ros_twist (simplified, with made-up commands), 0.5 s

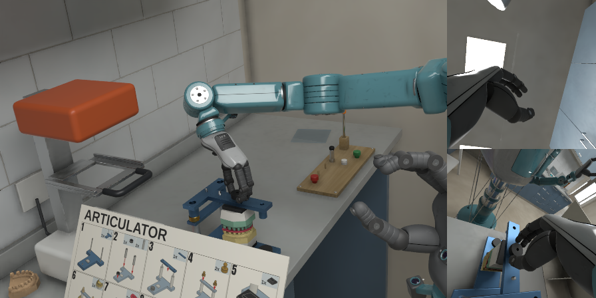R 496 -356 1064, 0 -1 -100, -43 90 -1, 30, tips 15 24 124, 24 69 125, 6 69 125. L 384 216 1344, 85 -7 52, 53 9 -84, 36, tips 15 -21 124, 24 -72 126, 6 -72 125. Base. Camera 548 677 1600, -3 -92 -38, -99 8 -11

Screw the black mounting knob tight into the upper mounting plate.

right_twist: {linear: {x: 0.000, y: -0.002, z: -0.002}, angular: {x: 0.01, y: 0.01, z: -0.02}}
right_gripper: {position: 0.019}
right_thumb: {thumb_x: 0.001, thumb_y: 0.012, thumb_z: -0.003}
right_index: {index_x: -0.001, index_y: -0.008, index_z: -0.001}
right_middle: {middle_x: 0.000, middle_y: -0.008, middle_z: -0.003}
left_twist: {linear: {x: 0.000, y: 0.000, z: 0.000}, angular: {x: 0.00, y: 0.00, z: 0.00}}
left_gripper: {position: 0.036}
left_thumb: {thumb_x: 0.000, thumb_y: 0.000, thumb_z: 0.000}
left_index: {index_x: 0.000, index_y: 0.000, index_z: 0.000}
left_middle: {middle_x: 0.000, middle_y: 0.000, middle_z: 0.000}
cmd_vel: {linear: {x: 0.000, y: 0.000}, angular: {z: 0.000}}
